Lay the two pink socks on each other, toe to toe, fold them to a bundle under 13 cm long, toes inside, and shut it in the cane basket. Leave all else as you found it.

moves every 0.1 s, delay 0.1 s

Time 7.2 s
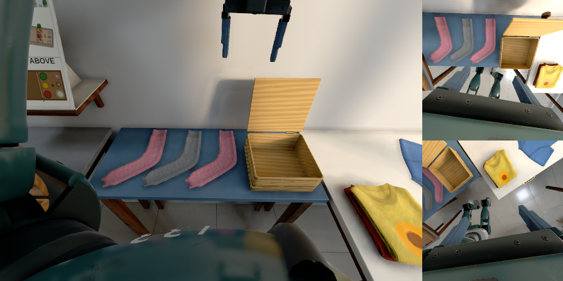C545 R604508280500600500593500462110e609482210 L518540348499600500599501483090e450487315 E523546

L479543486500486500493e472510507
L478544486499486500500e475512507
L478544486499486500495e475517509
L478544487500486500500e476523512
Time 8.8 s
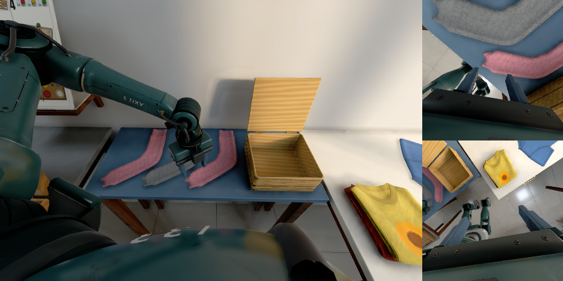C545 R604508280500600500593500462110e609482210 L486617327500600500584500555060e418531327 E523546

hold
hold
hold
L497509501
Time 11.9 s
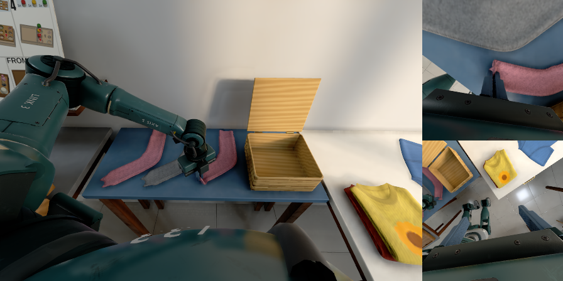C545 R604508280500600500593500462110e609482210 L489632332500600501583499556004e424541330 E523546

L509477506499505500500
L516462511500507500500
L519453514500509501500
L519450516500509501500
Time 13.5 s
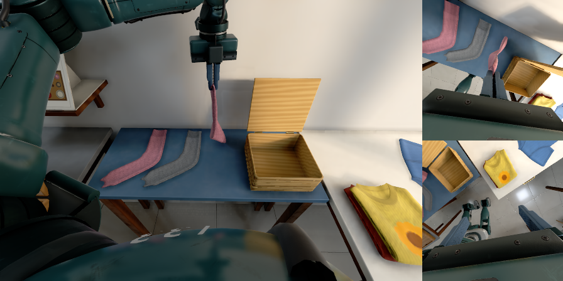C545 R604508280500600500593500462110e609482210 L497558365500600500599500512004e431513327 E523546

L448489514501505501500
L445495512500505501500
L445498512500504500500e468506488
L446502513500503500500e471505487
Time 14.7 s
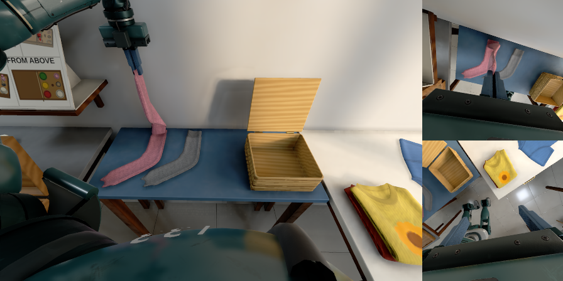C545 R604508280500600500593500462110e609482210 L441559380501600500600500503003e405521317 E523546

hold
L500500500
hold
hold
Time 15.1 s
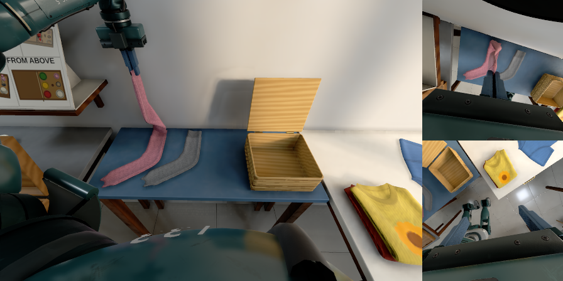C545 R604508280500600500593500462110e609482210 L440559381500600500600500503003e405521317 E523546

hold
hold
hold
hold
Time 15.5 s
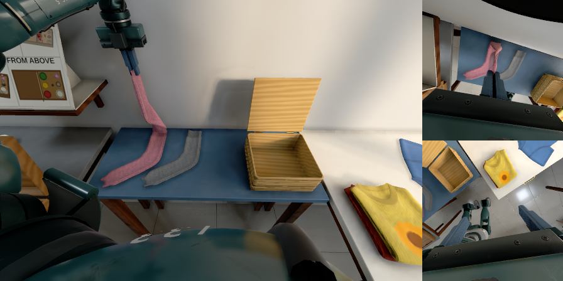C545 R604508280500600500593500462110e609482210 L440559381500600500600500503003e405521317 E523546

hold
hold
hold
hold
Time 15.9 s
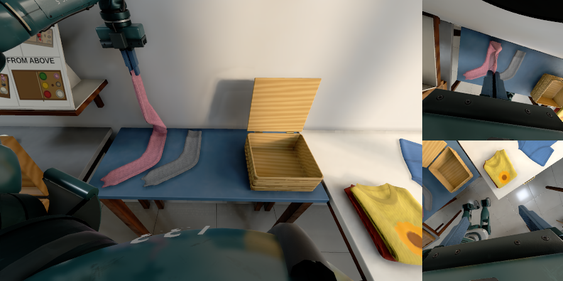C545 R604508280500600500593500462110e609482210 L440559381500600500600500503003e405521317 E523546

L500502498
L502508489500498500500
L503515478500496500500
L503521469500495500500
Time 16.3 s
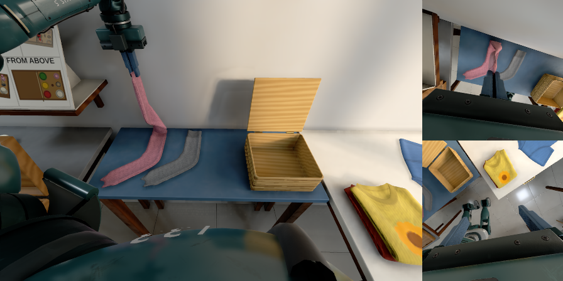C545 R604508280500600500593500462110e609482210 L440562378500600500600500505003e401523314 E523546

L503525464500493500500
L501530463499490500500
L498533465499487500500
L496534469499484499500
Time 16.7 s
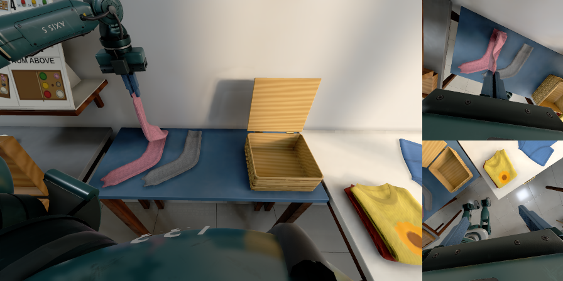C545 R604508280500600500593500462110e609482210 L441574362499600500598500518003e391530306 E523546

L494536471500483499500
L490537473500484500500
L487538474499485500500
L484537477499486500500
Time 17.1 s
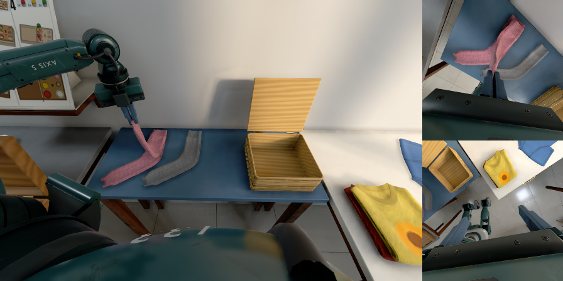C545 R604508280500600500593500462110e609482210 L438590350500600500591500542003e383537296 E523546

L481537479500487500500
L481535481500490500500
L481532484500492500500
L482528486
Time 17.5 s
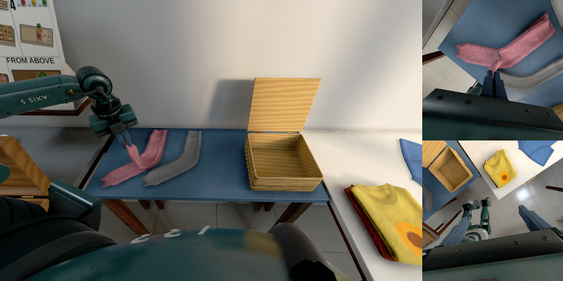C545 R604508280500600500593500462110e609482210 L430606341500600500582500557003e378540286 E523546

L483526487e494507482
L483525488e495507483
L483524489e495504485
L483524489e496503486
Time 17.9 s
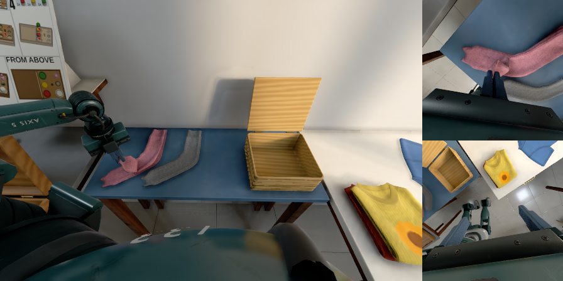C545 R604508280500600500593500462110e609482210 L423617335500600500581500559003e376543279 E523546

L483525487
L485522489
L487519491e498495495
L490511494e498496494
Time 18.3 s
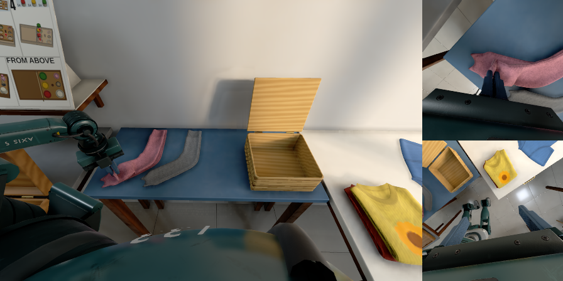C545 R604508280500600500593500462110e609482210 L416627331500600500581500559003e375543275 E523546

L492503495500500500511e498498493
L494499495e498500491
L494500495500500501526
L494500496
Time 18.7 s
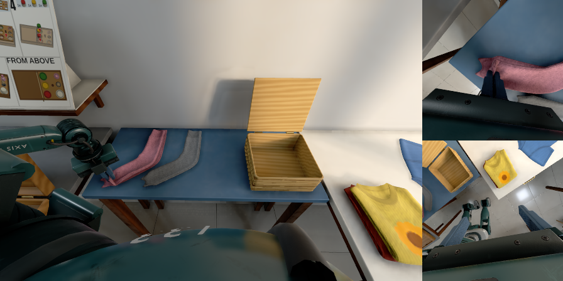C545 R604508280500600500593500462110e609482210 L413629328500600500581500558003e374543272 E523546

L494500496500500500540
L494500496500500500535
L494500496500500500540
L496500497500500500532
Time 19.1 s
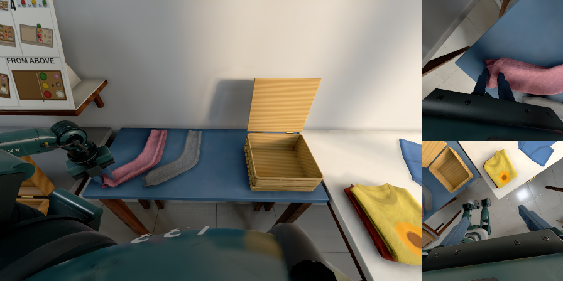C545 R604508280500600500593500462110e609482210 L410629326500600500581500558032e373543269 E523546

hold
hold
hold
hold
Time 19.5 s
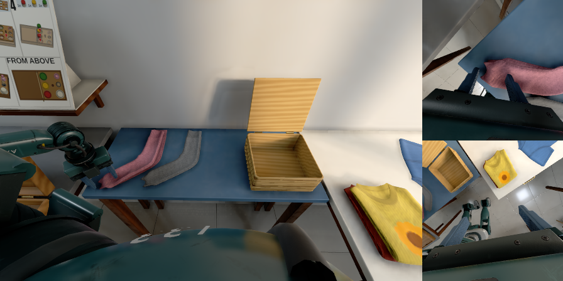C545 R604508280500600500593500462110e609482210 L409629326500600500581500558059e373543268 E523546

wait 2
L497506500
L495511499
L499508501
L504503503500500500485
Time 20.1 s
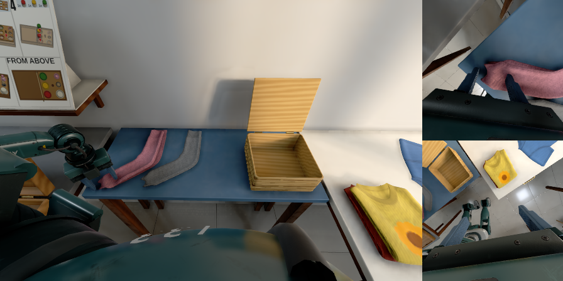C545 R604508280500600500593500462110e609482210 L408632326500600501581499558059e373542269 E523546

L506503505
L506503505499500501475
L506503504
L505503504499500501490
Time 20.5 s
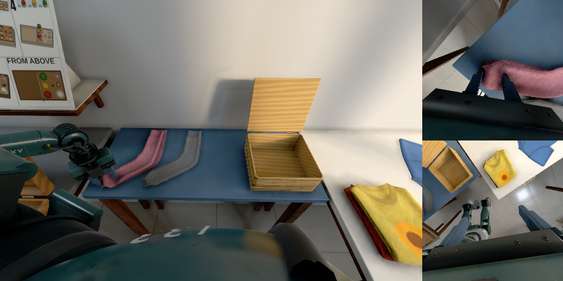C545 R604508280500600500593500462110e609482210 L411632328500600501581499558032e374542273 E523546

L505503504499500500490
L506503504500500500490
L503503503500499501490
L501503501499500500492
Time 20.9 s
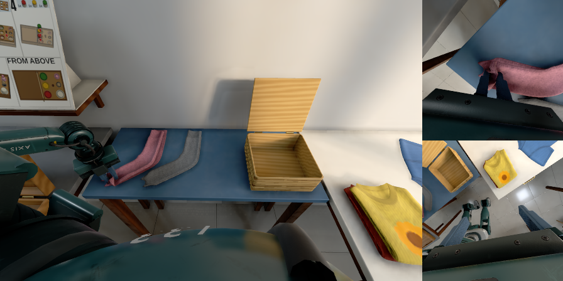C545 R604508280500600500593500462110e609482210 L413632330500600501581499558012e375542276 E523546

L499504499499500500495
hold
hold
L499502499499499501500
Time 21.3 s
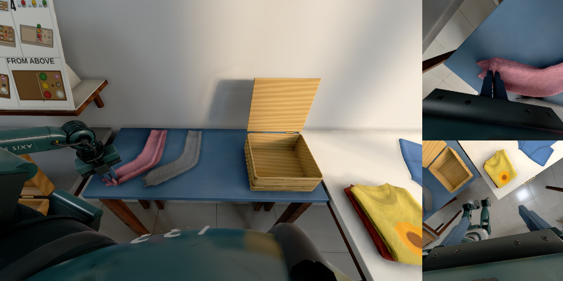C545 R604508280500600500593500462110e609482210 L414632330501600501581499558004e375542276 E523546

L503493502499495501500
L508482506499490500490
L514471510500486500500
L517466512500484500500
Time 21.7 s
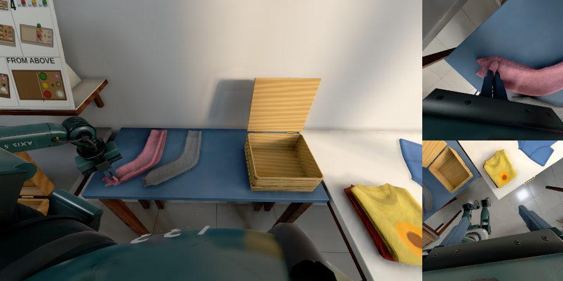C545 R604508280500600500593500462110e609482210 L416626332500600500575500567004e375542276 E523546

L520468515500483500500
L523472517500483500500
L526477520500483500500
L529482524500482500500
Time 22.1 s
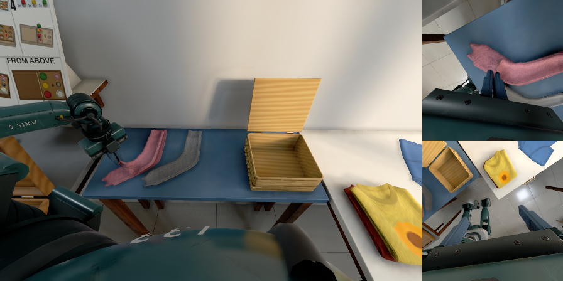C545 R604508280500600500593500462110e609482210 L425613338500600500555500583004e378541285 E523546

L529487526500482500500
L527492526500483499500
L523500527500484499500
L518508529500484500500
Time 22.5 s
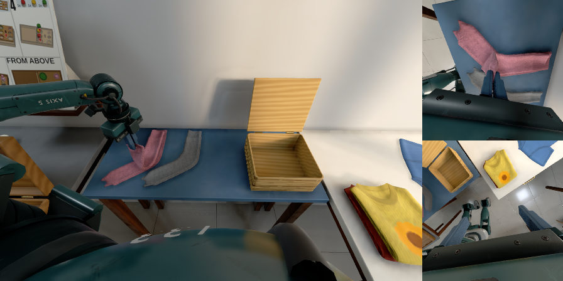C545 R604508280500600500593500462110e609482210 L437608350500600500532500595004e386538300 E523546

Re500500501 L513517531500485500500e522496529
L508523531501486500500e522498526
L504526530501487500500
L502528527501489500500
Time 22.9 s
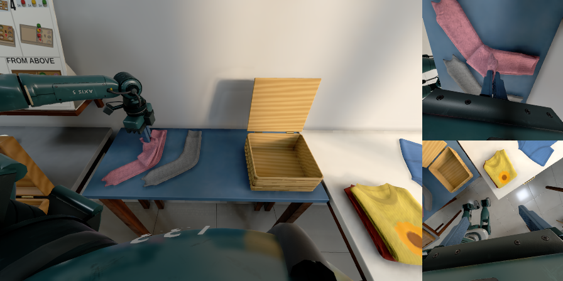C545 R604508280500600500593500462110e609482210 L442616363500600500510500599004e395538312 E523546

L501525523501491500500
L501519518501493500529
L501510510
L500503503500499500500
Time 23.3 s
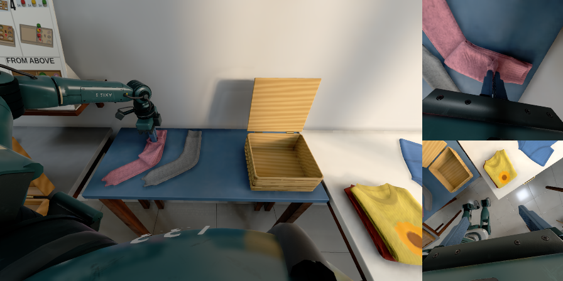C545 R604508280500600500593500462110e609482210 L443625372500600500497500600011e402541317 E523546

hold
hold
hold
L500498500500500500508
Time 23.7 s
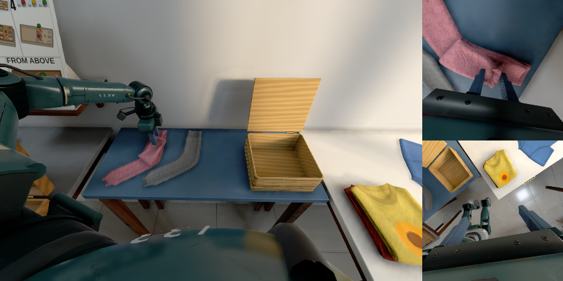C545 R604508280500600500593500462110e609482210 L443626372500600500497500600033e402541317 E523546

L500489498
L500479494500500500517
L499478481
L498482467500500500507
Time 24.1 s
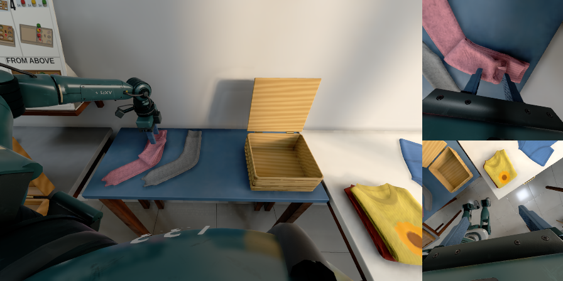C545 R604508280500600500593500462110e609482210 L443619370500600500497500600051e398539314 E523546

L498489459
L498495457500500500503
L498498465
L498499475499500500500
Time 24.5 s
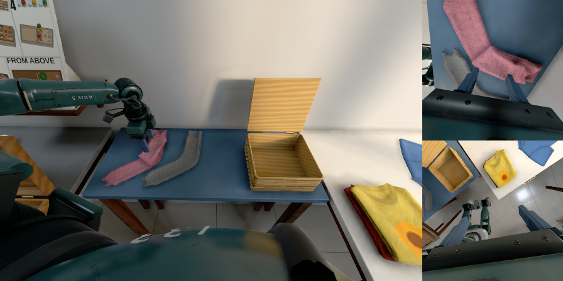C545 R604508280500600500593500462110e609482210 L442615353500600501497499600059e388539304 E523546

L499500487
hold
hold
hold
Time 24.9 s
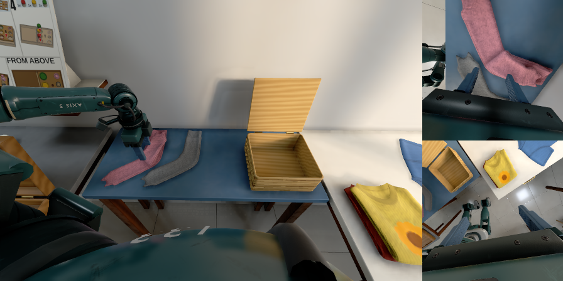C545 R604508280500600500593500462110e609482210 L441615348500600500497500600059e387539302 E523546

L492502495500506500500
L484504489500513500500
L480505486500517500500
L480505486500519500500
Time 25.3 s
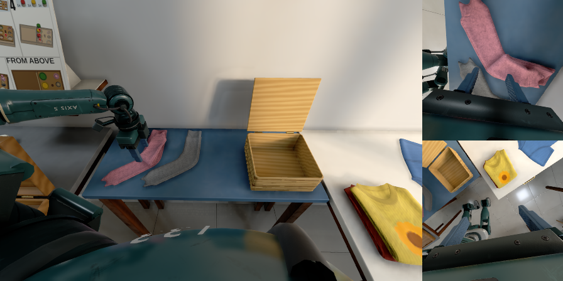C545 R604508280500600500593500462110e609482210 L437616345500600500510500600059e383540296 E523546

L479505486500519500500
L479505486500519500500
L479505486500518500500
L479505486500518500500
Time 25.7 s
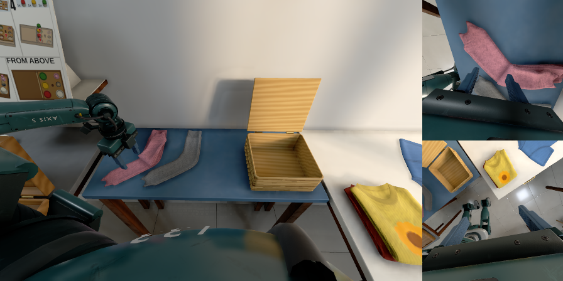C545 R604508280500600500593500462110e609482210 L428619339500600500538500593059e378540286 E523546

L478505486500519500500e492505474
L478505486500519500500
L479505485500519500500
L479505485500519501500
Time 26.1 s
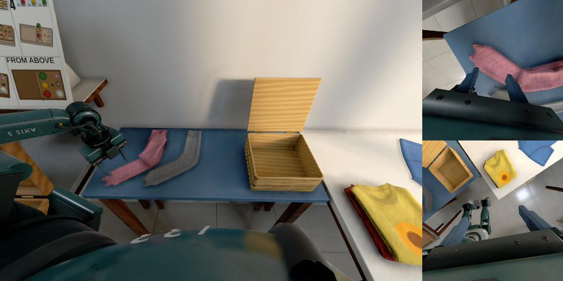C545 R604508280500600500593500462110e609482210 L419621333501600500562499578059e375542275 E523546

L482506488500518501500
L485508490500516500500
L488511493500510500500
L492513495500504500500
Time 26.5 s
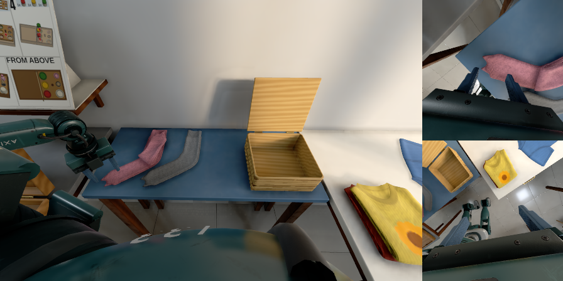C545 R604508280500600500593500462110e609482210 L411624327500600501580499560059e373541268 E523546

L496514497
L499514499
L500515500e502503507
L500514500
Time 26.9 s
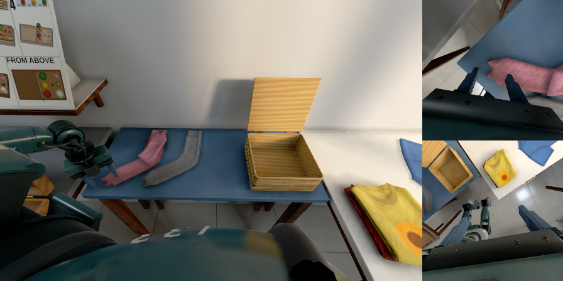C545 R604508280500600500593500462110e609482210 L410630326500600500581500559059e374541270 E523546

L503508502
L505505503499500501486
L506505505
L506505504499500501476
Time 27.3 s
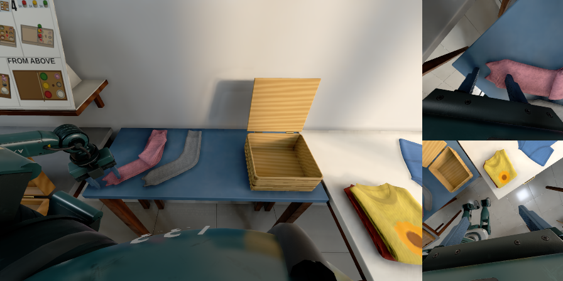C545 R604508280500600500593500462110e609482210 L411632328500600501581499558049e374542273 E523546

L506506504
L505506504499500501490
L505506503499500501490
L505506503499500500490
